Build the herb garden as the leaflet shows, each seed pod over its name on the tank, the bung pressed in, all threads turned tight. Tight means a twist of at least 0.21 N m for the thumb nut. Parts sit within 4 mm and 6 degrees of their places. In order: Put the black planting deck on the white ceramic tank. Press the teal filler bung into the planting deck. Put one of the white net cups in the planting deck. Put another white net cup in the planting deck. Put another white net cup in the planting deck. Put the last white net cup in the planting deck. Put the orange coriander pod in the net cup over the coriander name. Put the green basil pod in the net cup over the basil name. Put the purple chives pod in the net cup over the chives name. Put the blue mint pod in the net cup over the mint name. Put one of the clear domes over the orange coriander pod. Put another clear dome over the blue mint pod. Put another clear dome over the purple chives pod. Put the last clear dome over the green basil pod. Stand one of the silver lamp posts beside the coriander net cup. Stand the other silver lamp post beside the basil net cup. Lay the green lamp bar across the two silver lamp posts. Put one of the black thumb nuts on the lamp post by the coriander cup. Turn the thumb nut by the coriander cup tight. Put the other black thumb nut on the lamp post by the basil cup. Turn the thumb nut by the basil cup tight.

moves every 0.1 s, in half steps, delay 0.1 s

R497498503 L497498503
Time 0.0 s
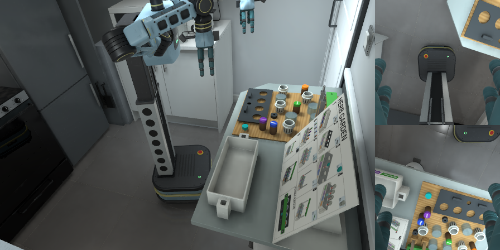C539 R503615476500600500506500600112t519434631i519566631m481566631r481434631e431577455 L557615567500600500494500400112t519566631i519434631m481434631r481566631e523573635

R497494503 L497494503
R497482503e501484498 L497482503e500484497
R497466503e501466498 L497466503e501468498
R497448503e501450498 L497448503e500450497
R497434503e504446498 L497436503e498444496
R497436503e504448498 L497436503e498444496
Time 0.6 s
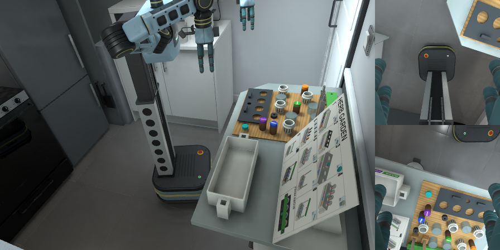C539 R503610476500600500506500600112t519434631i519566631m481566631r481434631e431573455 L557610567500600500494500400112t519566631i519434631m481434631r481566631e522569635

R497440503e504448498 L497440503e500446497
R499446502e501448498 L497444503e500448497
R499448502e501448498 L497450503e501450498
R497448503e501448498 L497448503e501450498
R497448503e500446500 L497450503e501448498
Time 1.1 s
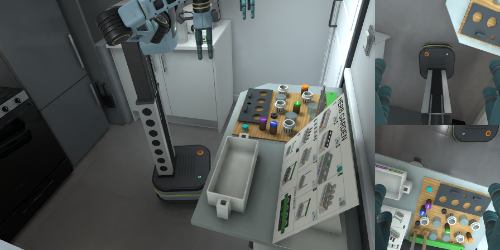C539 R503597476500600500506500600112t519434631i519566631m481566631r481434631e432561455 L557598567500600500494500400112t519566631i519434631m481434631r481566631e522557635

R497456503e497448500 L497456503e503450500
R496472502e497462500 L497472503e502466501
hold
hold
hold
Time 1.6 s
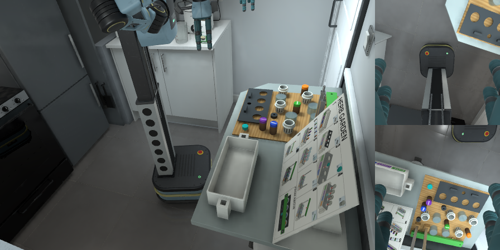C539 R503590476500600500506500600112t519434631i519566631m481566631r481434631e431552455 L557590568500600500494500400112t519566631i519434631m481434631r481566631e523548635

R511498509 Lt500498500i500502500m500502500r500497500
R524504518e532490493 Lt500488500i500512500m500512500r500488500
R545526531e553486490 Lt500488500i500512500m500512500r500488500
R558556540e567494486 Lt500489500i500511500m500511500r500489500
R556590543e568512482 Lt500489500i500511500m500511500r500489500
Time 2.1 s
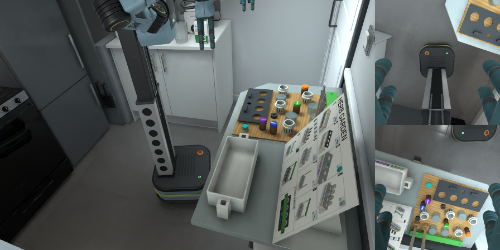C539 R507591477500600500506500600112t519434631i519566631m481566631r481434631e436551454 L557590567500600500494500400098t519556631i519442632m481442632r481557631e523548635

R544614538e557526480 Lt500489500i500511500m500511500r500489500
R525628529e541532483 Lt500489500i500511500m500511500r500489500
R512636523 Lt500489500i500511500m500511500r500489500
R499638520 Lt500489500i500511500m500511500r500489500
R491640516 Lt500489500i500511500m500511500r500489500
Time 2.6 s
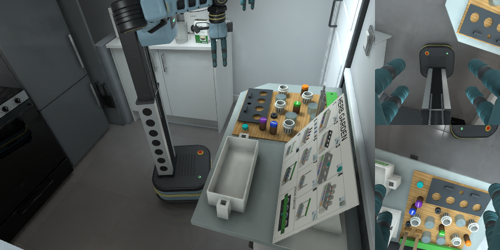C539 R516614484499600500506500600112t519434631i519566631m481566631r481434631e447555450 L557590567500600500494500400067t519541631i519457631m481457631r481542631e523548635

R484638515 Lt500488500i500511500m500511500r500488500
R480640514 Lt500488500i500512500m500512500r500488500
R473638513 Lt500494500i500512500m500512500r500488500
R467638514 Lt500495499i500506499m500506499r500494499
R458634512 Lt500499499
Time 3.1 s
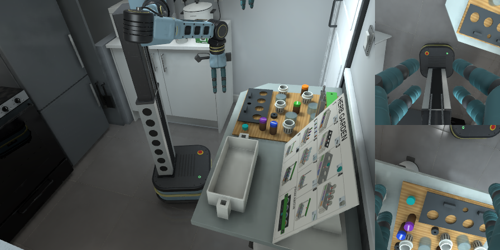C539 R514644487499600500506500600112t519434631i519566631m481566631r481434631e453564448 L557590568500600500494500400034t519524631i519474632m481474632r481526632e523548635

R453632512 Lt500492498i500509497m500509497r500491497
R446630514 Lt500499500i500501500m500501500r500499500
R439628516 Lt500492498i500514496m500514496r500486496
R432622515 Lt500502501i500499501m500499501r500502501
R426614515
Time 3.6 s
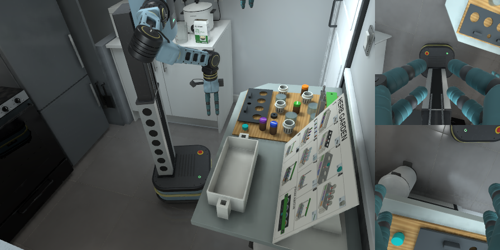C539 R505670488499600500506500600112t519434631i519566631m481566631r481434631e455578447 L557590567500600500494500400023t519519630i519480630m481480630r481519630e523548635

R425598517
R429578515
R444554513 Lt500501500
R461534509
R478518507
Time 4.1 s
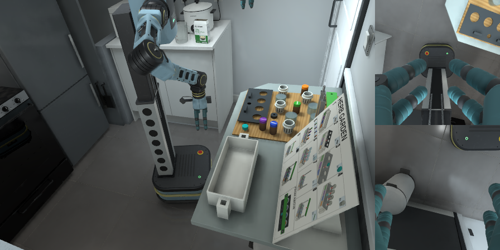C539 R490694492500600500506500600112t519434631i519566631m481566631r481434631e452589448 L557590567500600500494500400025t519521631i519480631m481480631r481521631e523548635

hold
hold
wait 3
L496498505
R497496503 L495498506
hold
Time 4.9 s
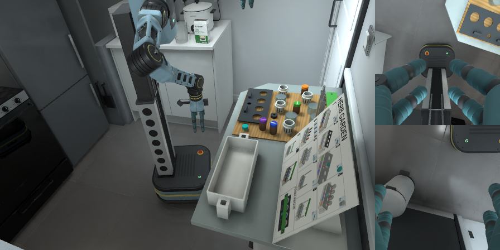C539 R487696492500600500506500600112t519434631i519566631m481566631r481434631e451590448 L557590567500600500494500400025t519521631i519480631m481480631r481521631e523548635

hold
hold
hold
L497502503497500500500
L499510504492498503500
L502524507482494508500
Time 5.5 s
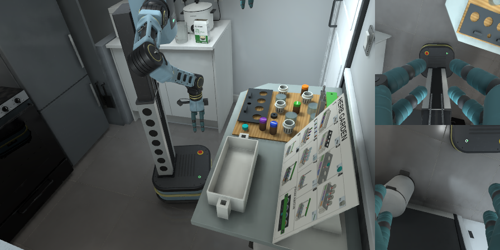C539 R487696492500600500506500600112t519434631i519566631m481566631r481434631e451590448 L557590568500600500494500400025t519521631i519480631m481480631r481521631e523548636

L506538511471488515500
L510554516460480521500
L514566523451472526500e512582579
L515574531444464531500e502600596
L517582544439454534500e486616612
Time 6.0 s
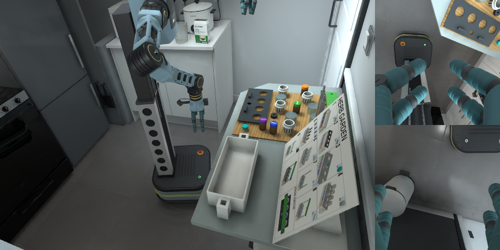C539 R487696492500600500506500600112t519434631i519566631m481566631r481434631e451590448 L558598569490597478506478403025t519521631i519480631m481480631r481521631e525557646

Re500500500 L519586561435444536500e463622626
L520594584437432536500e434624635
L520604612446420535500e410608636
L509622645462412536500e382588634
L489644681480408536500e358560628
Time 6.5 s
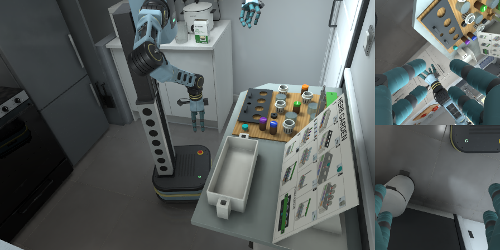C539 R487696493500600500506500600112t519434631i519566631m481566631r481434631e451590448 L564620584490571430558447438025t519521631i519480631m481479631r481521631e516582673

L459662710503410537500e341526617
L421670733523414541500e336492599
L382664741536420544500
L349646740543424545500
L324618729546430545500
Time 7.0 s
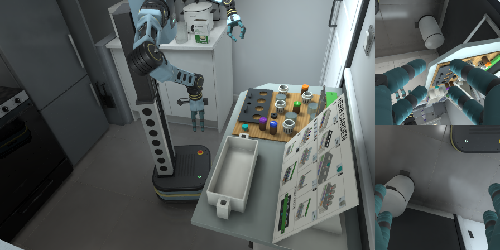C539 R487696493500600500506500600112t519434631i519566631m481566631r481434631e451590448 L555650625514574434593467483025t519521631i519479631m481479631r481521631e483587697

L310584711546436542500
L309550689545442539500e385384499
L314522664544450535500e409378483
L326498641542456531500e431378470
L343482618539462525500e449386461
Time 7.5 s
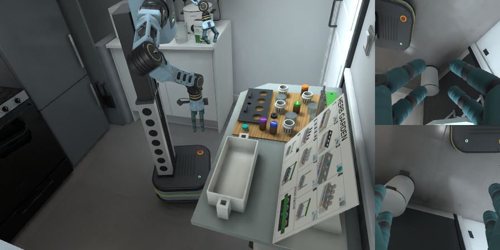C539 R487695493500600500506500600112t519434631i519566631m481566631r481434631e451590448 L513669673512595472596495527025t519521631i519479631m481479631r481521631e455565701

L364472597534468522500e463398457
L387468577528474519500e476414458
L411468558524480515500e486432461
L434472540518486513500e492448469
L457480526513490509500e497466479
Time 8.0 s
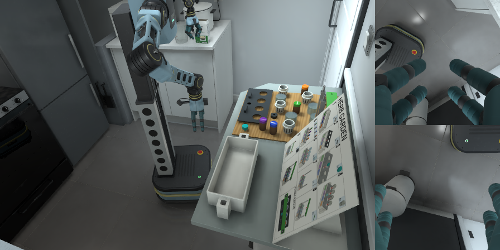C539 R487696493500600500506500600112t519434631i519566631m481566631r481434631e451590448 L487663692503600496589499546025t519521631i519479631m481479631r481521631e447544693

L477488514e499482489
Le501492496
L496498502
hold
hold
hold
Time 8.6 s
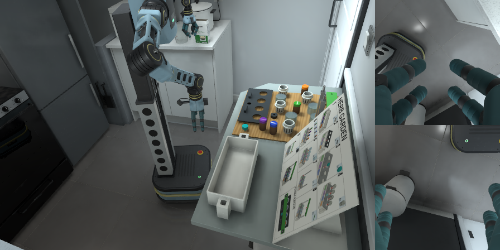C539 R487696493500600500506500600112t519434631i519566631m481566631r481434631e451590448 L483661695500600500587500549025t519521631i519479631m481479631r481521631e446539690

hold
hold
L501500498
L503500497
hold
L500500497
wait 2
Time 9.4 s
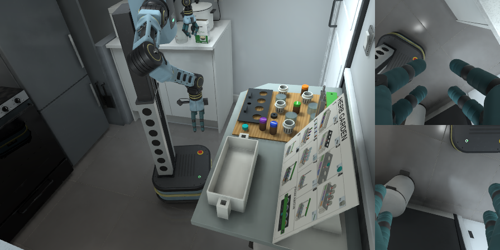C539 R487696493500600500506500600112t519434631i519566631m481566631r481434631e451590448 L484661694500600500587500549025t519521631i519479631m481479631r481521631e447539690

hold
B501498498
B503493491
B507486480
B510478468
B513470458
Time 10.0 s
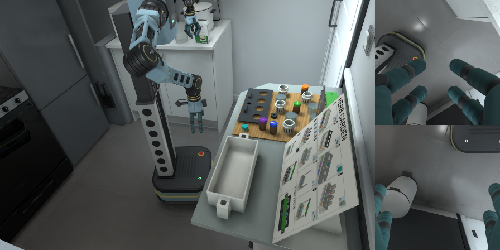C539 R485695488500600500510500600112t519434631i519566631m481566631r481434631e449590445 L489661690500600500589500546025t519521631i519479631m481479631r481521631e451539687

B516463449
B518458441
B520453434
B521448428
B523444424
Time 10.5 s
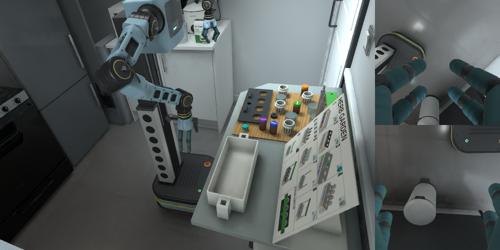C539 R473695457500600500530500595112t519434631i519566631m481566631r481434631e430590425 L519661653500600500597500526025t519521631i519479631m481479631r481521631e479539662

B523442420
B523441418
B523441418
B524442420
B523444422
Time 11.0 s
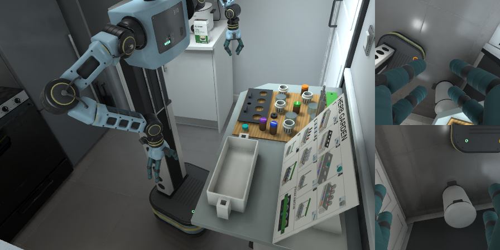C539 R445696420500600500557500582112t519434631i519566631m481566631r481434631e395590402 L546661594500600500600500497025t519521631i519479631m481479631r481521631e510539615

B521447426
B520451432
B518456439
B516462447
B514469456
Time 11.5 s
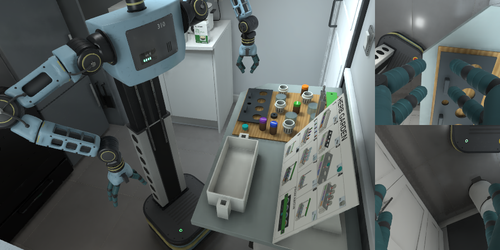C539 R415696397500600500574500567112t519434631i519566631m481566631r481434631e359590391 L555661543500600500596500474025t519521631i519479631m481479631r481521631e525539566

B511476466
B508484477
B504492488
hold
hold
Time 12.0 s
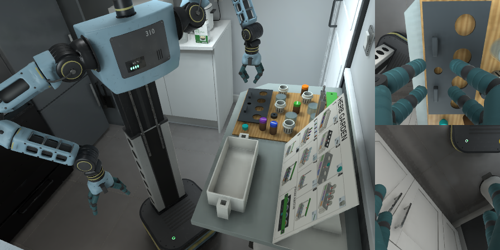C539 R399696389500600500581500558112t519434631i519566631m481566631r481434631e343590390 L554661518500600500593500463025t519521631i519479631m481479631r481521631e528539545

hold
hold
hold
hold
hold
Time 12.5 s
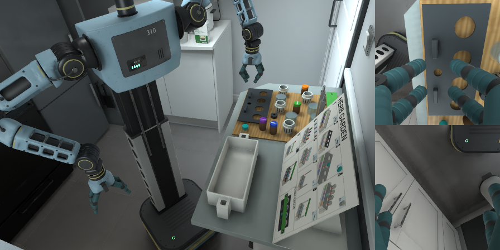C539 R400696390500600500581500558112t519434631i519566631m481566631r481434631e343590390 L555661519500600500593500463025t519521631i519479631m481479631r481521631e528539545

hold
hold
hold
hold
hold
hold
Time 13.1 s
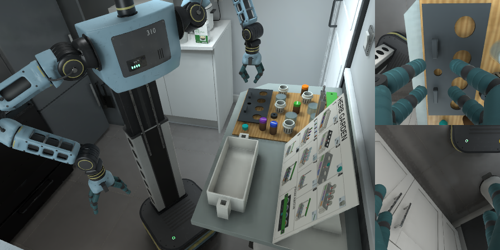C539 R400695390500600500581500558112t519434631i519566631m481566631r481434631e343590390 L555661519500600500593500463025t519521631i519479631m481479631r481521631e528539545

hold
L499512507
L497528513500498500500
L496552517
L497570516500498500500
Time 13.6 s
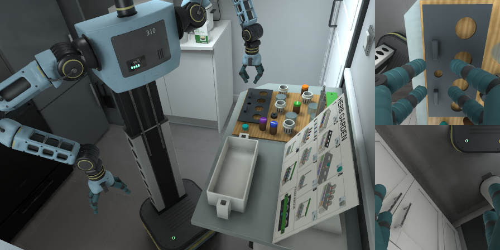C539 R400696390500600500581500558112t519434631i519566631m481566631r481434631e343590390 L555663520500600500593500463025t519521631i519479631m481479631r481521631e529540545

L498582511
L499582507
L497574503
L499560502
L500542500
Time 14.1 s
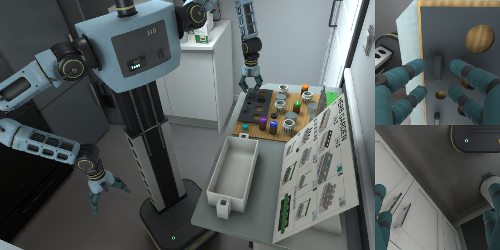C539 R400695390500600500581500558112t519434631i519566631m481566631r481434631e343590390 L554679522499600500593500464025t519521631i519479631m481479631r481521631e539552544

L499526502
L497514500
hold
hold
Lt500495500i500504500m500504500r500496500
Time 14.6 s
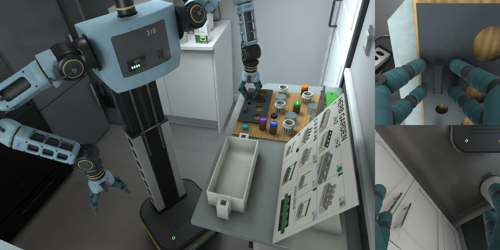C539 R400696390500600500581500558112t519434631i519566631m481566631r481434631e343590390 L554685522500600500593500464025t519521631i519479631m481479631r481521631e541558544

L500498500
Lt500495500i500504500m500504500r500496500
Lt500495500i500504500m500504500r500496500
Lt500495500i500504500m500504500r500496500
Lt500495500i500504500m500504500r500496500
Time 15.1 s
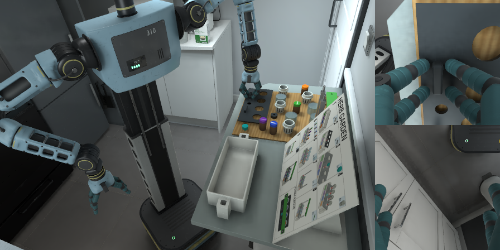C539 R400696390500600500581500558112t519434631i519566631m481566631r481434631e343590390 L554685522500600500593500464015t519515631i519484631m481484631r481517631e541558544

Lt500495500i500504500m500504500r500496500
Lt500501500i500499500m500505500r500496500
Lt500501500m500499500r500496500
Lt500498499i500502499m500502499r500499499
Lt500482492i500524488m500523488r500478488
Lt500470482i500542471m500541470r500461471
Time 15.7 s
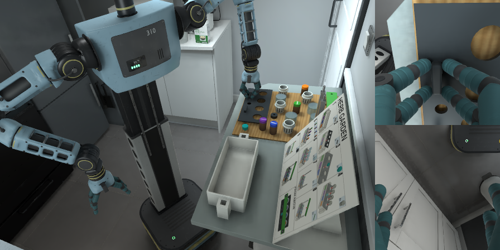C539 R400696390500600500581500558112t519434631i519566631m481566631r481434631e343590390 L554685522500600500593500464011t519513631i519485631m481486631r481512631e541558544

Lt500464472i500548454m500548453r500453454
L499498502t500465473m500547454r500454455
hold
Lt500466474
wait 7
L500486500
L500468500
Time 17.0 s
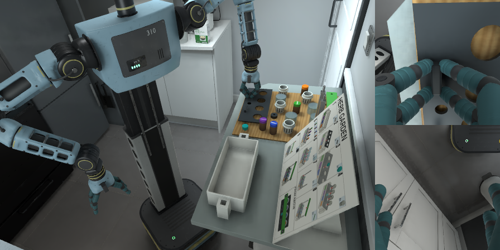C539 R400696390500600500581500558112t519434631i519566631m481566631r481434631e343590390 L554685522500600500593500464004t519509630i519488630m481489630r481510630e541558544

L499436502
L497410497
L496390483
L494386461e438420502
L493400428
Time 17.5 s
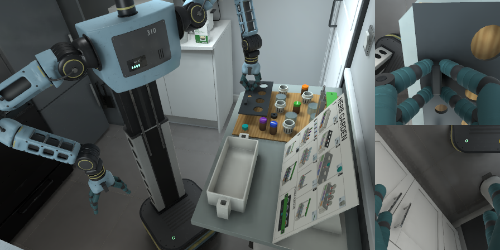C539 R400695390500600500581500558112t519434631i519566631m481566631r481434631e343590390 L555671522500600501593500464004t519509630i519488630m481489630r481510630e535546544

L491422403
L488446382
L486464372
L482476368
L479484368
